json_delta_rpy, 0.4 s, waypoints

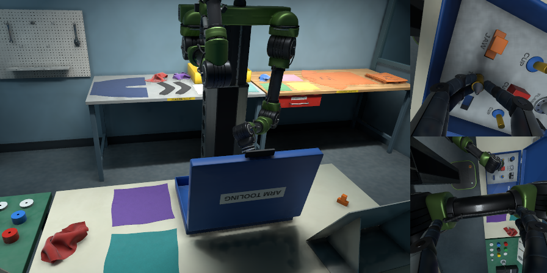R 264 -216 668, 0 0 -100, 100 0 0, 126, tips 0 -75 146, 12 74 147, -12 74 147. L 430 -37 51, -1 -4 -100, 95 32 -3, 12, tips 0 16 145, 12 -12 146, -12 -14 147. Base. Camera 1546 -503 864, -87 21 -44, 21 98 3

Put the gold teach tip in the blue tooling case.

{"right": {"position": {"x": -0.1, "y": -0.1, "z": 0.0}}, "left": {"position": {"x": 0.0, "y": 0.0, "z": -10.6}, "rotation": {"roll": 0.1, "pitch": 0.0, "yaw": 0.1}, "grip": 0.00, "thumb": {"thumb_x": 0.0, "thumb_y": -10.8, "thumb_z": -4.0}, "index": {"index_x": 0.0, "index_y": 8.0, "index_z": -3.6}, "middle": {"middle_x": 0.0, "middle_y": 10.2, "middle_z": -3.9}}, "base": {"forward": 0.0, "left": -0.1, "turn_left": 0.0}}
